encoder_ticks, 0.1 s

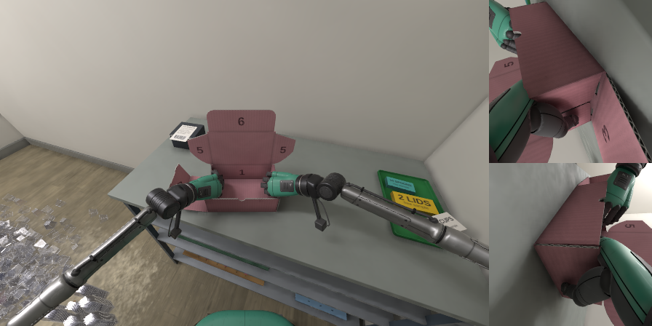R joints 40 52 -61 105 68 -27 -68, 503 -97 28, 66 8 -75, -7 100 4, 8, tips 13 34 124, 21 56 123, 4 57 124, -12 56 121, -27 59 109. L joints 11 38 -32 111 33 -32 -71, 518 117 39, 85 10 -51, -6 99 9, 0, tips 14 -41 124, 20 -53 125, 3 -52 125, -12 -50 121, -27 -48 109. Torso joints 295. Base. Head 0 40. Camera 111 1 534, 72 0 -70, 1 -100 0
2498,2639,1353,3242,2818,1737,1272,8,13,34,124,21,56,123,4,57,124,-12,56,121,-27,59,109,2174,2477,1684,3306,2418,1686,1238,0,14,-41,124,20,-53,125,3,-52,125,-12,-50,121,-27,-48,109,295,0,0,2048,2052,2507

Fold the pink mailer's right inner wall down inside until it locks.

2489,2635,1335,3216,2862,1780,1191,0,16,46,121,21,56,123,4,57,124,-12,54,121,-27,59,110,2172,2472,1678,3285,2411,1716,1225,0,21,-78,103,19,-33,115,5,-40,119,-11,-47,119,-27,-48,109,294,0,0,2048,2054,2507
